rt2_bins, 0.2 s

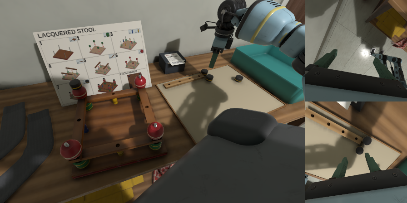R 464 -634 120, 0 1 -100, 41 -91 -1, 53. L 303 547 156, 0 0 -100, 0 -100 0, 110. Base. Head -39 47. Camera 190 -50 468, 53 -43 -73, -63 -78 0

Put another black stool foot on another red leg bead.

0 124 118 109 127 128 132 132 128 128 128 128 128 128 0 128 128 128 128 128
